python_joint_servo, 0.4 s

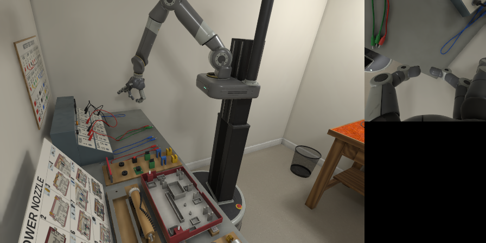R joints 16 40 -14 114 12 17 0, 527 -274 153, 14 -16 -98, 69 -69 22, 19, tips 0 -22 158, 30 125 157, 0 20 160, -30 123 158. Torso joints 920. Base. Camera 566 1036 609, -26 -87 -43, -96 26 6
arm.servo_j([0.280, 0.706, -0.246, 1.997, 0.208, 0.303, -0.004])
arm.gripper.move(0.019)
arm.move_thumb(0.000, -0.022, 0.158)
arm.move_index(0.030, 0.125, 0.157)
arm.move_middle(0.000, 0.020, 0.160)
arm.move_ring(-0.030, 0.123, 0.158)
torso.move(0.920)
base.move(0.000, 0.000, 0.000)

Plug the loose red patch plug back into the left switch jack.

arm.servo_j([0.019, 0.739, -0.383, 2.100, 0.342, 0.292, 0.300])
arm.move_thumb(0.000, -0.023, 0.159)
arm.move_middle(0.000, 0.021, 0.160)
arm.move_ring(-0.030, 0.126, 0.157)
